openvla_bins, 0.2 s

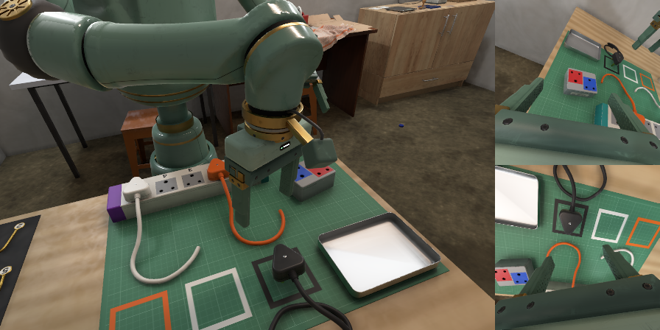R 27 53 408, -1 81 59, -73 40 -56, 82. L 136 -137 666, 25 91 -33, -91 11 -40, 110. Camera 1218, -6 -81 -59

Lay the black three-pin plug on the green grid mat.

done
